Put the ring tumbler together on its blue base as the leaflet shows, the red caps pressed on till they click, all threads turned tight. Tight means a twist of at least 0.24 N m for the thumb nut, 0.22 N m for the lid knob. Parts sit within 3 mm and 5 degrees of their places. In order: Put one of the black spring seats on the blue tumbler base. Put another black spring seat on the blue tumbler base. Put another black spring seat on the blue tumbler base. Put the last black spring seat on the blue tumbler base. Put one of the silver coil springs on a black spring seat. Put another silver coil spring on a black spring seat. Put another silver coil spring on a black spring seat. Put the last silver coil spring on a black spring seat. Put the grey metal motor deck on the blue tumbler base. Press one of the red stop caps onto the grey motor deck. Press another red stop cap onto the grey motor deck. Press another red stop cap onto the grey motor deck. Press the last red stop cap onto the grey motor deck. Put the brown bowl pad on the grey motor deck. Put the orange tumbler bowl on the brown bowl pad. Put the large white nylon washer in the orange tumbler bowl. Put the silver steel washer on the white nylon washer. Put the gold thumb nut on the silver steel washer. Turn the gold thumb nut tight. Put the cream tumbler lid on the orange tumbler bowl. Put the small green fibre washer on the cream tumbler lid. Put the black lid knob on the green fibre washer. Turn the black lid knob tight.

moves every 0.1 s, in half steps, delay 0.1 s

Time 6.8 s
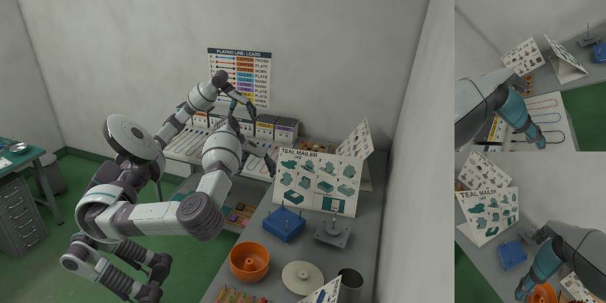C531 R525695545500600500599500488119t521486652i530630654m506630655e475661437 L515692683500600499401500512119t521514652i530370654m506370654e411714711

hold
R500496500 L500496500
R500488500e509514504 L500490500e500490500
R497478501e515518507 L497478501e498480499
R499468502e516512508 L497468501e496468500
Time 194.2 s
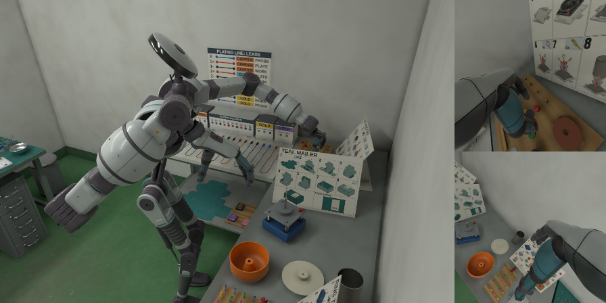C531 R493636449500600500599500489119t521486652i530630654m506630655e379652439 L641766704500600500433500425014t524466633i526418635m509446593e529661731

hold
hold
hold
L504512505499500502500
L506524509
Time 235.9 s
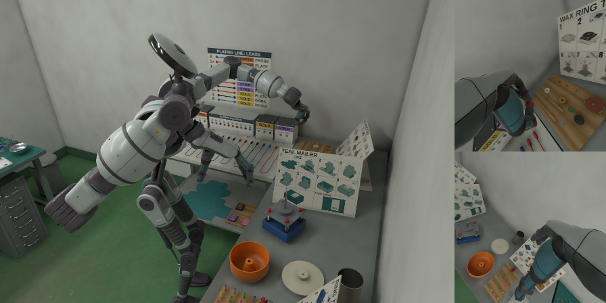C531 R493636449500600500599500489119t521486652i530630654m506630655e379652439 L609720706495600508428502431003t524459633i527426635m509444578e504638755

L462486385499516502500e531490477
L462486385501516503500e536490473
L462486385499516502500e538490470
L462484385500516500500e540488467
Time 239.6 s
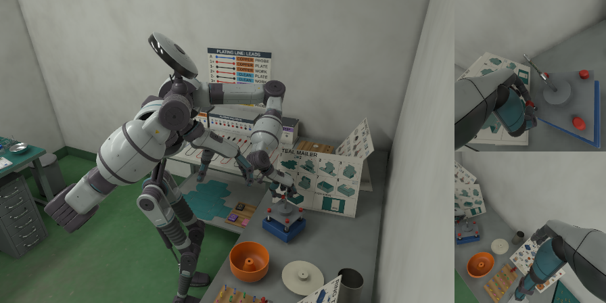C531 R493636449500600500599500489119t521486652i530630654m506630655e379652439 L561747563505599511400505502003t524459633i527426635m509444578e558651662

L502512501498502499500
L502516501
L502514501
L500516500
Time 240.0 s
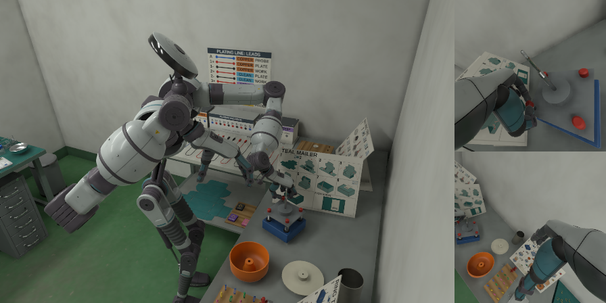C531 R493636449500600500599500489119t521486652i530630654m506630655e379652439 L561749564506599510400506503003t524459633i527426635m509444578e558653663

L500516500
hold
L500508500
Lt503492497
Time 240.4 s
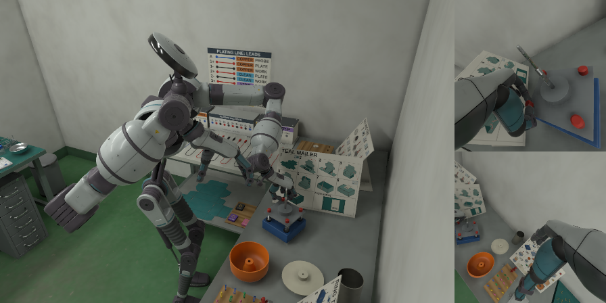C531 R493636450500600500599500489119t521486652i530630654m506630655e379652439 L561751563506599510400506503003t524459632i527426634m509444578e558654663

hold
hold
hold
Lt503486494i502513493m500501501
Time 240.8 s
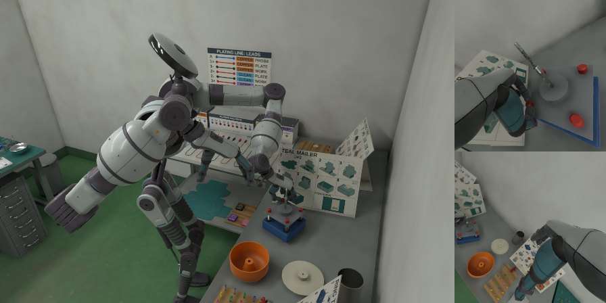C531 R493636449500600500599500489119t521486652i530630654m506630655e379652439 L561752564506599510400506503003t525459633i527427635m509444578e558654662

L500502500t503480491i503518490
L500506500
L500510500t503480491i504519490
L503512499i503519489e500502496
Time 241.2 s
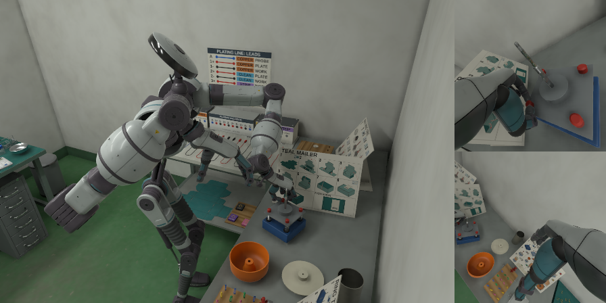C531 R493636450500600500599500489119t521486652i530630654m506630655e379652439 L561752564506599510400506503002t525459632i528427635m509445579e558655662

L502516501e499502494
L503516499
L503518499
Lt501480490
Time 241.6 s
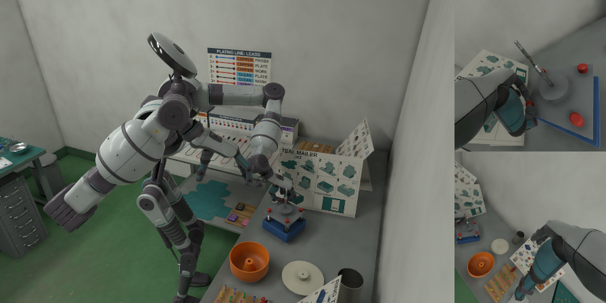C531 R492636450500600500599500489119t521486652i530630654m506630655e379651439 L561752564506599509400506503002t525459632i528427634m509445579e557654662

hold
L501510498
L503502499
L503494499
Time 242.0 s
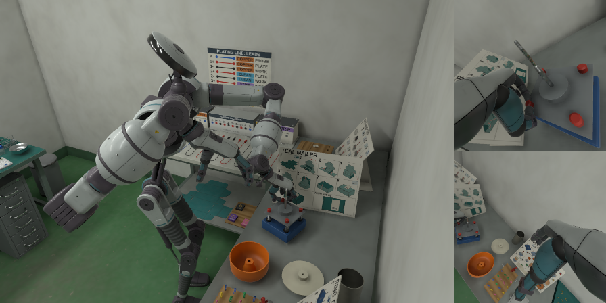C531 R493636450500600500599500489119t521486652i530630654m506630655e379651439 L561752564506599509400506503002t524459632i529427634m509445579e558655662

L503490499
L501488498
hold
hold
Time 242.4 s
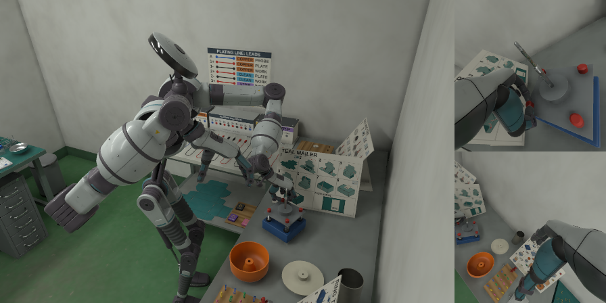C531 R493636449500600500599500489119t521486652i530630654m506630655e379652439 L561752564506599510400505503002t524459633i529427635m509445579e558654662

hold
Lt502489495i501510495
L500490500t500500499i500501500
L500488500t500501500i500499500
L500486500
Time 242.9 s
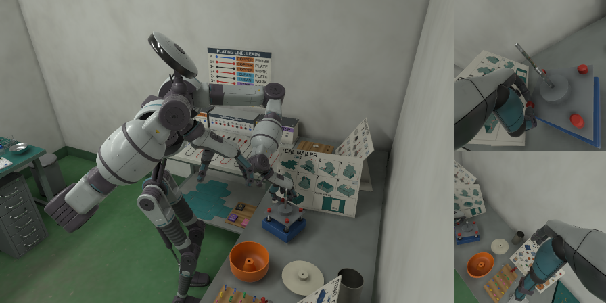C531 R493636449500600500599500489119t521486652i530630654m506630655e379651439 L562751564506599510400506503005t524461634i529427636m509445579e558654662

L500478500t500500499i500499499
L500466500t500501500i499497500m500500501e502474504
L500440500t500505500i498493500m500501507e503458507
L499420502t501508501i498491500m500502509e501448513
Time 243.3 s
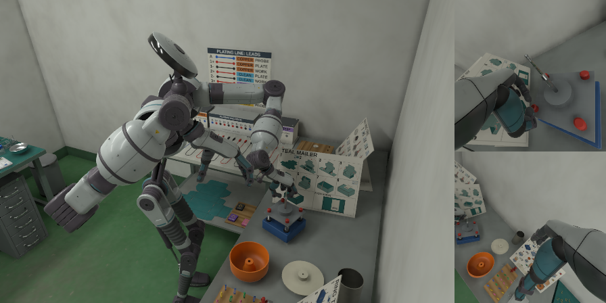C531 R493636449500600500599500489119t521486652i530630654m506630655e379652439 L562743564506599510400506503007t524462633i528424635m509445581e558648663

L501402506497498501500t501510501i498489500m500501509e497442527
L505390510494498501500t501511501i498489500m500500507e492436538
L512388522492498502500t499511504i497489502e489436555
L519394534492500502500t496511509i497490507m500499503e486440570
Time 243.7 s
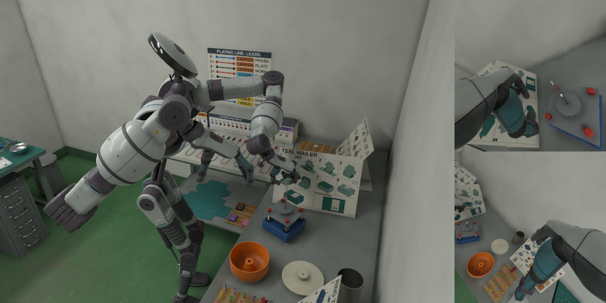C531 R493636449500600500599500489119t521486652i530630654m506630655e379651439 L563721565506600506400506502026t524474635i525410636m509446591e557636671

L530406553492500502500t496507509i497492509e479448589
L541416569492498502500t497504506i498495507e471458605
L549436583492498502500t498501502e463472617
L554456594492498502500t499501501e455486621
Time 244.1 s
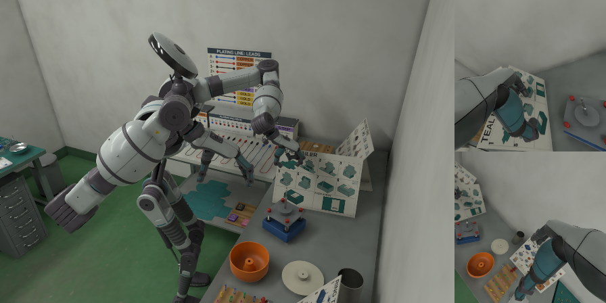C531 R493636449500600500599500489119t521486652i530630654m506630655e379652439 L570704578505600500400505501038t520482644i522401645m509445592e551627692

L558474599492498502500t500501501e450500622
L561486601492498502500t502501500e445508619
L560500603492498502500e443518615
L560500603491498499500e439518606
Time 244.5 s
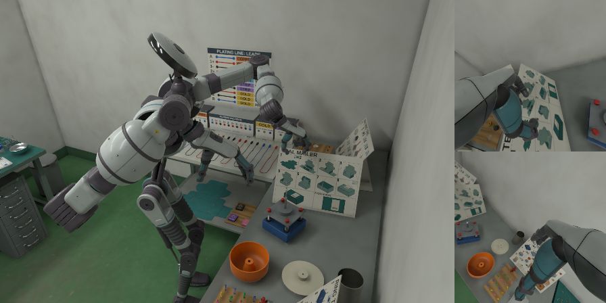C531 R493636449500600500599500489119t521486652i530630654m506630655e379651440 L582701599504600494400504499039t521483644i522401645m509445592e540628716

L560500603491498499500t501500500e436518599
L561500601491500499500e436518589
L560502603492500502500e434522584
L560502603492498502500e436518573
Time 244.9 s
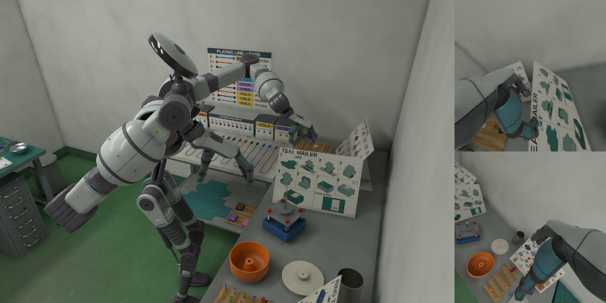C531 R493636449500600500599500489119t521486652i530630654m506630655e379652439 L594701619504599488400503499039t522483644i522401645m509445592e527632734

L560502603490498501500e437516564
L558504602491498499500e442516558
L560504603491498499500e447518549
L560502603491498499500e451516542
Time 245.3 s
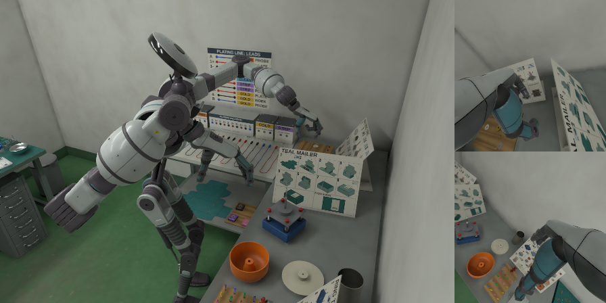C531 R493636449500600500599500489119t521486652i530630654m506630655e379652439 L606702640503598482400503498039t522483644i522401645m509445592e515635746

L561498601490498501500e456512536
L558502602490498501500e463512528
L561508601491498499500e468512524
L558516602491498499500e473512520
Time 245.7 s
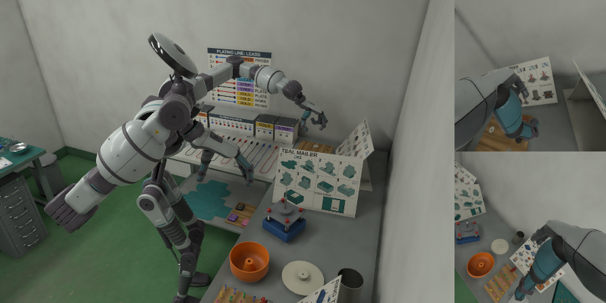C531 R493636449500600500599500489119t521486652i530630654m506630655e379652439 L619702661503597476400502496039t522483644i522401645m509445592e507638753

L559526597491498499500e482512513
L555542595491498499500
L550562582491498499500
L540582571492498502500
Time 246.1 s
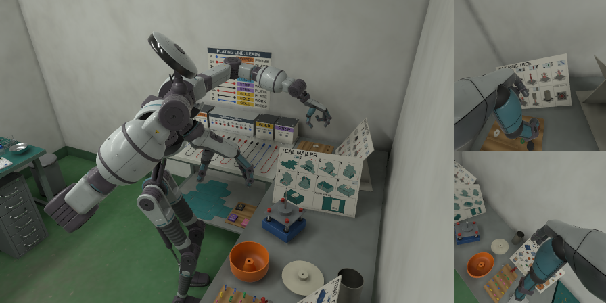C531 R493636449500600500599500489119t521486652i530630654m506630655e379652439 L630710680503595470400502495039t522483644i522401645m509445592e504641755

L530596553490498501500
L523608538491498499500e513534491
L512616522494498498500
L506616509494498498500
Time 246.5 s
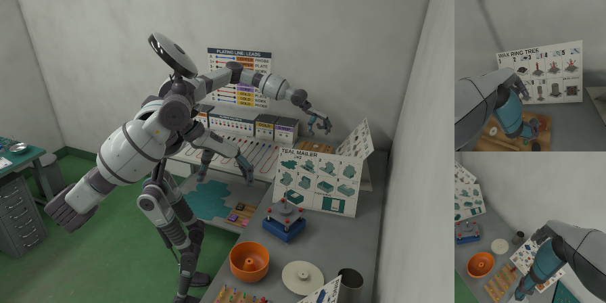C531 R493636450500600500599500489119t521486652i530630654m506630655e379652439 L635731688503593464400501494039t522483644i522401645m509445592e507648753

L501618503
L500614500e522538481
L498602499e523532479
L499588497e520530480
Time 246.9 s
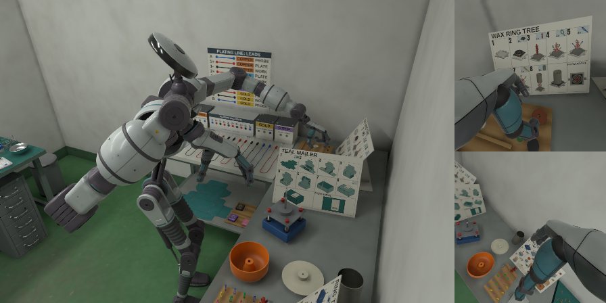C531 R493636450500600500599500489119t521486652i530630654m506630655e379652439 L635753689503593463400501494039t522483644i522401645m509445592e511657749

L498568499e515526484
L498550499
L502526501
hold
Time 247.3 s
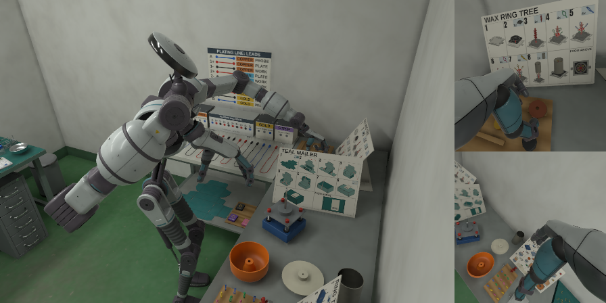C531 R493636449500600500599500489119t521486652i530630654m506630655e379651439 L635764689503593463400501494039t522483644i522401645m509445592e514661747

hold
L500498500
hold
hold
L506508487
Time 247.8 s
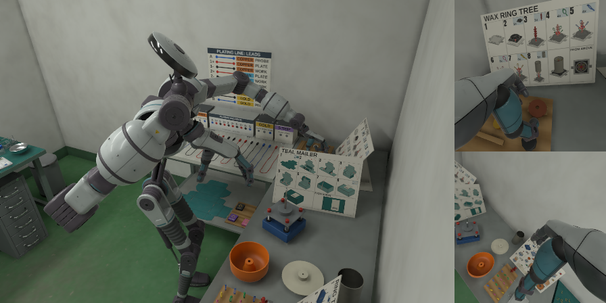C531 R493636449500600500599500489119t521486652i530630654m506630655e379651439 L635764689503593463400501494039t522483644i522401645m509445592e514661747

L513520475
L516532472
L513538480
L505538489
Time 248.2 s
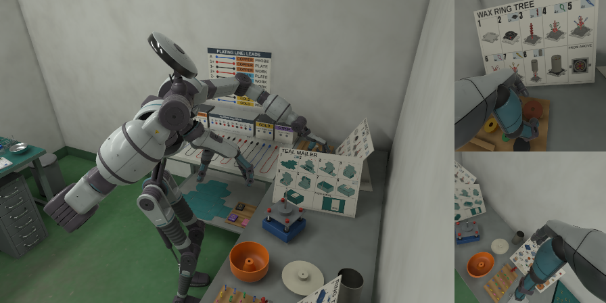C531 R493636449500600500599500489119t521486652i530630654m506630655e379651439 L638770684503593463400501494039t522483644i522401645m509445592e518664742

L502534497
L499524502
L499516502
L500512500
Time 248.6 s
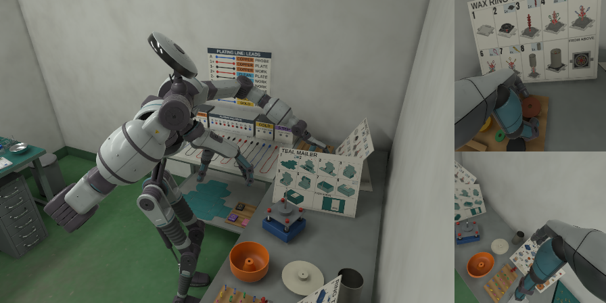C531 R493636450500600500599500489119t521486652i530630654m506630655e379651439 L638774684503593463400501494038t523482644i522401645m509445592e519667741

hold
hold
Lt498501501
Lt499499497i500502497
L501514498t501496492i502505492
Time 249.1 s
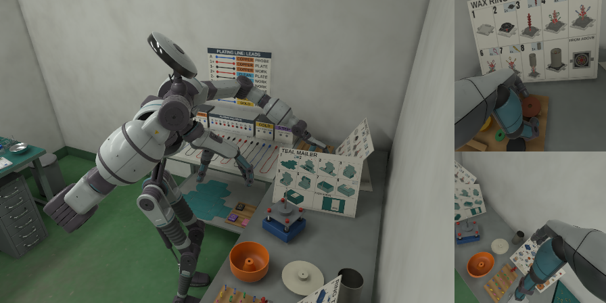C531 R493636449500600500599500489119t521486652i530630654m506630655e379651439 L638774684503593463400500494038t523482644i522402645m509445592e519667741

L501516498t501495492
L503512499t501495493i502504493
L502506501t500496496i501504497
Lt499499502i500501500
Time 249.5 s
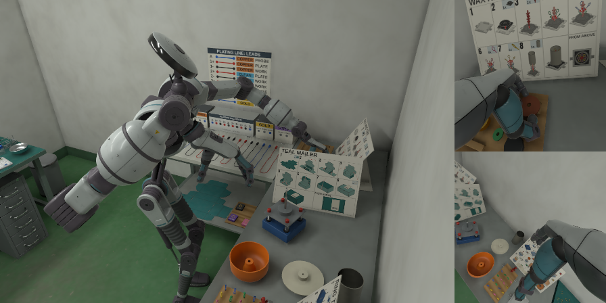C531 R493636449500600500599500489119t521486652i530630654m506630655e379651439 L638777683503593463400501494030t524477635i524407636m509445592e519668740

Lt499496502i500505500m500500498
Lt500491501i501510499m500501496
Lt501489499i502512497
Lt501489497i502511496m500500496
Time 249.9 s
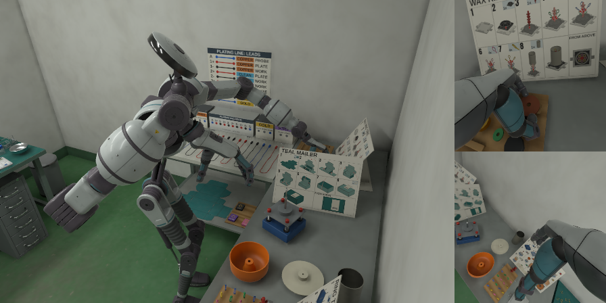C531 R493636449500600500599500489119t521486652i530630654m506630655e379651439 L638776684503593463400501494028t524476636i524408637m509446590e519668740

Lm500500496
L500496500m500500496e504492500
L500488500m500500496
L500482500
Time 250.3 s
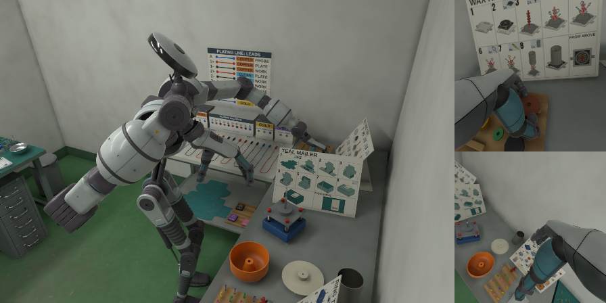C531 R493636450500600500599500489119t521486652i530630654m506630655e379652439 L638776684503593463400501494028t524476636i525409636m509446585e519667740

L500478500m500500496
L500470500
L501456498m500500497
L501438498
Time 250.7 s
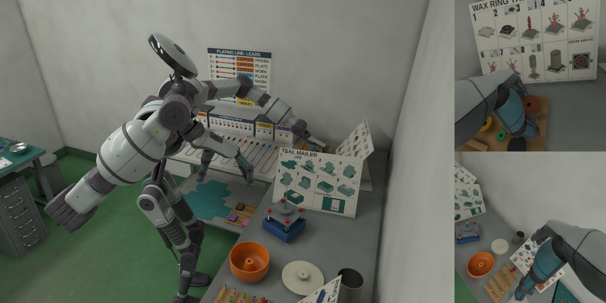C531 R493636449500600500599500489119t521486652i530630654m506630655e379652439 L638771684503593463400501494028t524476636i525409636m509446581e518664742

L500424500m500499498e485462519
L498406499e483454522
L498392499e479454525
L497388498e478456524
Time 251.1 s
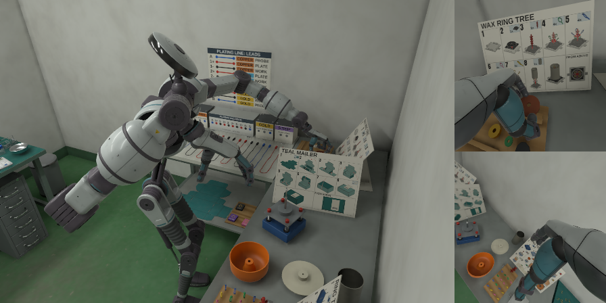C531 R493636449500600500599500489119t521486652i530630654m506630655e379652439 L638754684504593463400501494028t524476636i525409636m509445579e514656747

L496384495e477458521
L492386483499502502500e479458518
L485390471e483462515
L475398453e485466512
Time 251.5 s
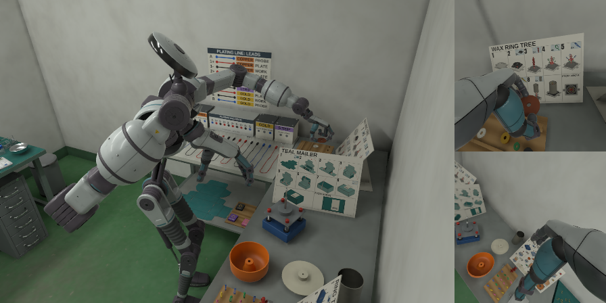C531 R493636450500600500599500489119t521486652i530630654m506630655e379652439 L637731681503593463400501494028t524476636i525409636m509445579e510648751

L467408441502502501500i501509498m500499500e486470510
L458424425502504501500e496474502
L451446414e500480500
L448460403e509484494
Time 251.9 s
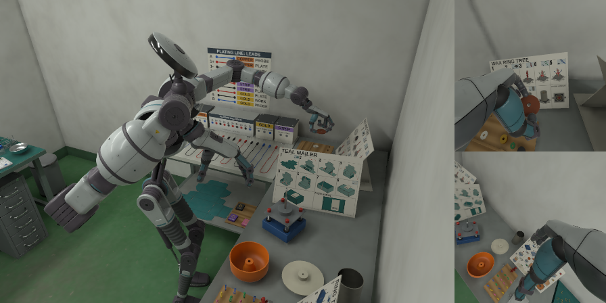C531 R493636449500600500599500489119t521486652i530630654m506630655e379652439 L629713668502593463400501495029t524475636i524409636m509444579e508642752

L446476399499502502500e514490490
L444488398e519496486
L443490399e524496482
L442498398500504500500e528496478
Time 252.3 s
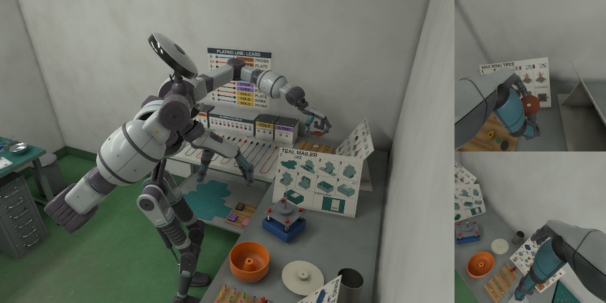C531 R493636449500600500599500489119t521486652i530630654m506630655e379652439 L618708648502593463400501496029t524475636i524409636m509444579e511641750

L443498397e533498474
L444492398e537496469
L442496398499502502500e541498462
L443494397e543498459
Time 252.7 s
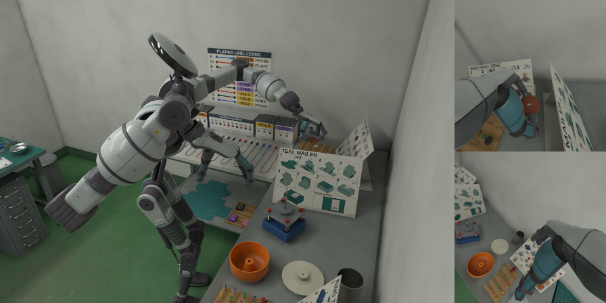C531 R493636449500600500599500489119t521486652i530630654m506630655e379652439 L606708627502593463400501498029t524475636i524409636m509444579e519640743

L443494397499502502500e549498450
L442498398e551500447
L443496399500504500500e553498439
L444494398e554498437
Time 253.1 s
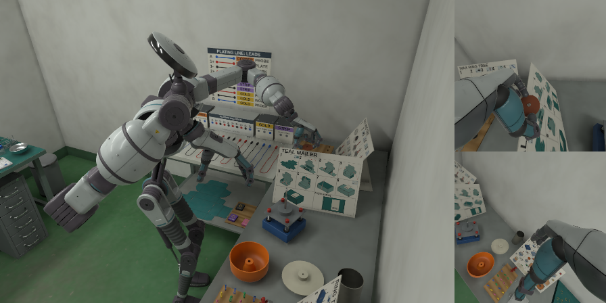C531 R493636449500600500599500489119t521486652i530630654m506630655e379651439 L595707606501593462400500498029t524475636i524409636m509444579e529640733

L443494397e555498429
L443494397e555498421
L443494397500502500500e554496416
L442496398e553500410
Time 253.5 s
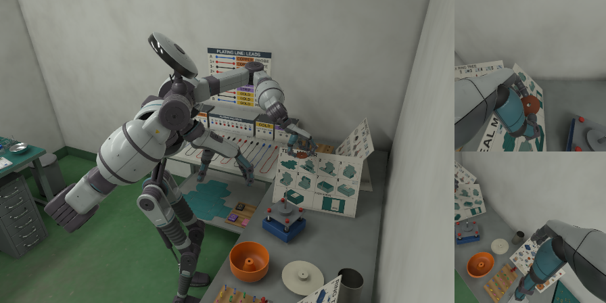C531 R493636450500600500599500489119t521486652i530630654m506630655e379651439 L583705585501593462400501500029t524475636i524409636m509444579e540640717

L442496398499502502500e551500406
L443494397e548498400
L444496398500502500500e544500395
L443498399e539502392
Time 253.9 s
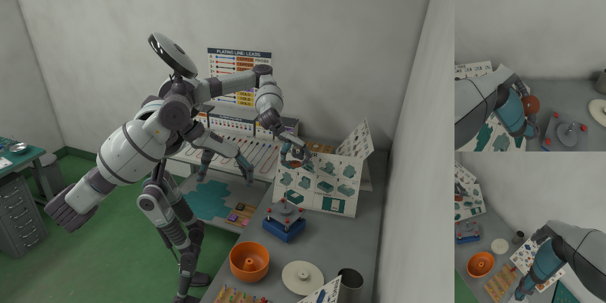C531 R493636450500600500599500489119t521486652i530630654m506630655e379651439 L571704564500593462400500501029t524475636i524409636m509444579e550639697

L446510406500502500500e534508396
L458532425e525522414
L471548448500502500500e516532439
L486552474e507534467
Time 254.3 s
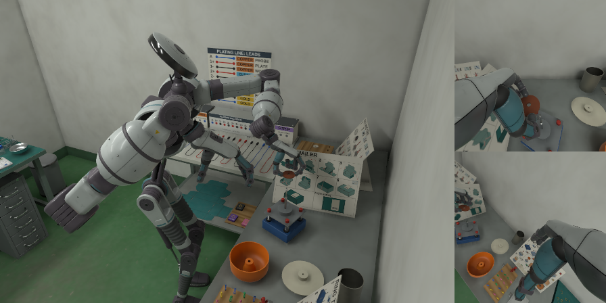C531 R493636449500600500599500489119t521486652i530630654m506630655e379652439 L561708546499593463400500502029t524475636i524409636m509444579e556643679

L494546491e503530485
L498526499
hold
hold
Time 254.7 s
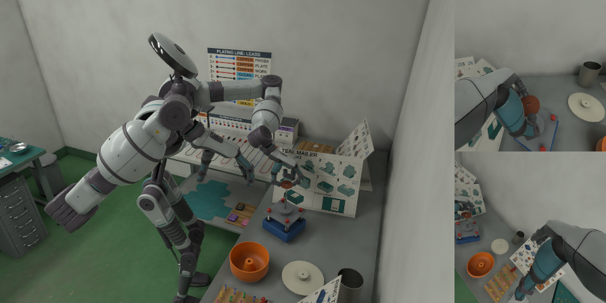C531 R493636450500600500599500489119t521486652i530630654m506630655e379652439 L560716544499593462400500502029t524475636i524409636m509444579e556647677

hold
hold
hold
L501508498497500501500
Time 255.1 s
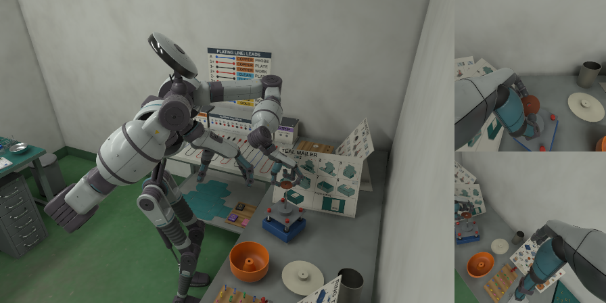C531 R493636449500600500599500489119t521486652i530630654m506630655e379652439 L560716544499593462400500502029t524475636i524409636m509444579e556647677

L502516497
L501520498497500501500t501489497
L501514498
L500512500
